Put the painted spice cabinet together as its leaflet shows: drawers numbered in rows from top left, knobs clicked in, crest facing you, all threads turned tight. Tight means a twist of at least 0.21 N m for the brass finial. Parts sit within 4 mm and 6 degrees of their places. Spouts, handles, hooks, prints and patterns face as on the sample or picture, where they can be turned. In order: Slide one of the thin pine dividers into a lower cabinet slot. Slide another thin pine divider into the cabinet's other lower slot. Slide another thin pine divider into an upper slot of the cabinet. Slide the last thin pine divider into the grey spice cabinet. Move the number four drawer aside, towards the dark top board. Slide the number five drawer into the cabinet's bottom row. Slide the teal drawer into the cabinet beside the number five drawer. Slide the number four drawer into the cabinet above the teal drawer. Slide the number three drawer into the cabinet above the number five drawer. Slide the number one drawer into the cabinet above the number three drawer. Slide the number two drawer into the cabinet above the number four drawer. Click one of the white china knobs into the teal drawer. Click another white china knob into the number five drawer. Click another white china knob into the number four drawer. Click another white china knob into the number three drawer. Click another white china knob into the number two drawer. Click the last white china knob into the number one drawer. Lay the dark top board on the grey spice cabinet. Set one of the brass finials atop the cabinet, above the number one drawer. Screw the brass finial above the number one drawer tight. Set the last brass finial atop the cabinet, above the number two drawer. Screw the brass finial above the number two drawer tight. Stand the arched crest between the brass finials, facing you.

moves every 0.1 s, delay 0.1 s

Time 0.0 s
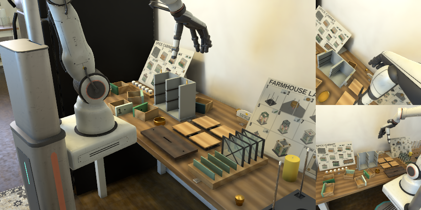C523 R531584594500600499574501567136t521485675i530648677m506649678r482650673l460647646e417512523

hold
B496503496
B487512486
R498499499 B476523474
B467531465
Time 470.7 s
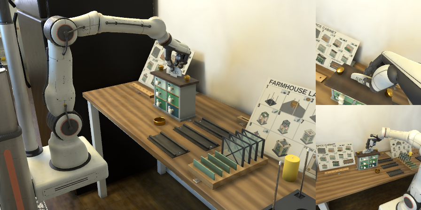C523 R519614634495596527585490552000t523556676i534577679m510576677r486561579l469560572e411549538

R501502499
hold
hold
R499500498502500498500
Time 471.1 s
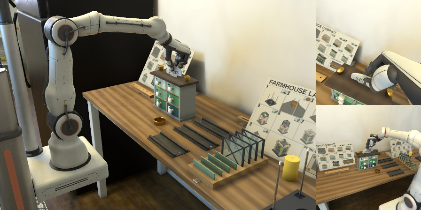C523 R519614634495596527585490552000t523556676i534577679m510576677r486561579l469560572e411549538

R498498498504500497500
R498497497505499496500
R499495498505499496500
R499497499504500498500
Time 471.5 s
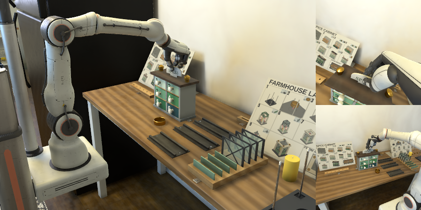C523 R519613633499595532584484552000t523556676i534577679m510576677r486561579l469560572e409549536

R499499499
R500502499
R500502500t500532486
R499502502
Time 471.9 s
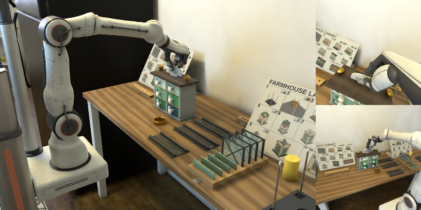C523 R519613633500594534584482552000t523556676i534577679m510576677r486561579l469560572e407549535

R498502503
R499503501503500502500
R501504498506500504500
R502504496507500505500
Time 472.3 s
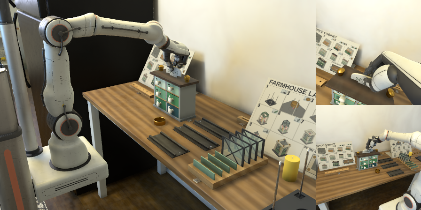C523 R519613634498593536584482551000t523556676i534577679m510576677r486561579l469560572e407549535

R502504496507500504500
R502503497
hold
hold
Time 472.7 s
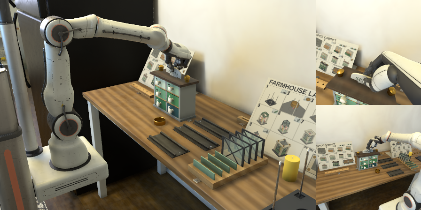C523 R519614633494590543585482550000t523556676i534577679m510576677r486561579l469560572e408549535

R500502500
R499503501498501499500
R498504503495501498500
R498505503496501498500
R499507501
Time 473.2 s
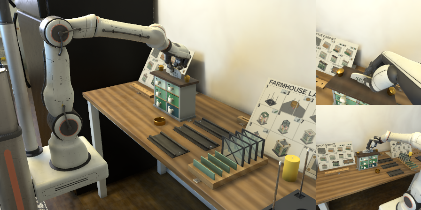C523 R519615633496592540585482550000t523556676i534577679m510576677r486561579l469560572e408549535

R499508500
R499508500
R500508500t500531487i496480491
hold
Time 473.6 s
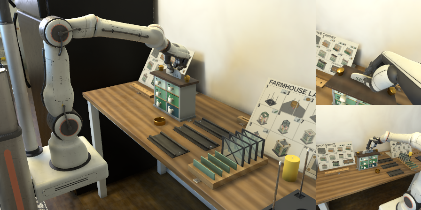C523 R519616633497592539585482549000t523556676i534577679m510576677r486561579l469560572e408549535

hold
Ri494483492
R500500500500500500500
hold
hold
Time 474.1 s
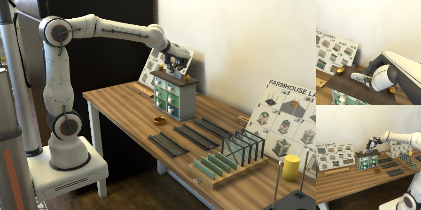C523 R519616633497592539585482549000t523556676i536577678m510576677r486561579l469560572e407549535

hold
R500499499i494481492
hold
hold
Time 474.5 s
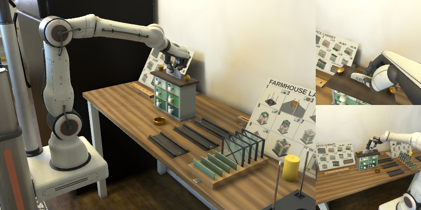C523 R519616633497592539585482549000t523556676i534577678m510576678r486561579l469560572e407549535

hold
Rt500529488m498484492
Rt500514495i498491496m499492496
Rt500499500i500501500m499500500
Rm500501500
Rt500499500i500502500m500502500
Rt500499500i500502500
Rt500498500i500503500m500503500
